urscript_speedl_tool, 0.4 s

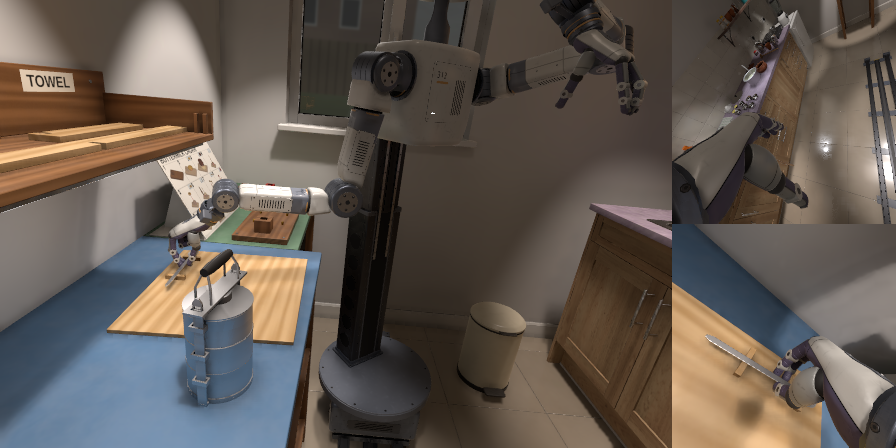R -377 464 905, -3 100 0, -100 -3 0, 6, tips 15 35 124, 24 56 125, 6 56 125, -10 41 58, -22 41 52. L 499 -22 745, 0 100 0, -57 0 83, 96, tips 15 12 123, 21 -106 124, 4 -106 125, -13 -107 122, -28 -104 102. Base. Camera 495, 3 34 94, 100 -8 0

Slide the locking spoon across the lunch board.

speedl(in_tool([0.000, 0.000, 0.000, 0.00, 0.00, 0.00]), a=5) # right
rq_move(200) # right
set_thumb([0.000, -0.020, 0.002]) # right
set_index([0.000, 0.023, 0.001]) # right
set_middle([0.000, 0.021, 0.002]) # right
set_ring([-0.001, -0.001, 0.009]) # right
set_little([0.000, -0.005, 0.007]) # right
speedl(in_tool([0.000, 0.000, 0.000, 0.00, 0.00, 0.00]), a=5) # left
rq_move(0) # left
set_thumb([0.000, 0.000, 0.000]) # left
set_index([0.000, 0.000, 0.000]) # left
set_middle([0.000, 0.000, 0.000]) # left
set_ring([0.000, 0.000, 0.000]) # left
set_little([0.000, 0.000, 0.000]) # left
set_base([0.000, 0.000, 0.000])
